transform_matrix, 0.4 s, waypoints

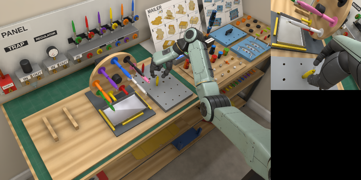R 56 -693 912, 6 -3 -100, 93 -35 7, 16, tips 19 31 149, 21 81 150, 8 52 89, -14 48 80. Base. Camera 517 27 1732, -28 -61 -74, -92 39 3
matrix: 0.354 0.933 0.062 0.056 0.935 -0.353 -0.026 -0.693 -0.002 0.067 -0.998 0.912; gripper: 0.016; thumb: 0.019 0.031 0.149; index: 0.021 0.081 0.150; middle: 0.008 0.052 0.089; ring: -0.014 0.048 0.080
base: 0.000 0.000 0.000

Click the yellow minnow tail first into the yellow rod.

matrix: 0.354 0.933 0.062 0.055 0.935 -0.353 -0.029 -0.697 -0.005 0.068 -0.998 0.883; gripper: 0.007; thumb: 0.019 0.037 0.149; index: 0.021 0.075 0.150
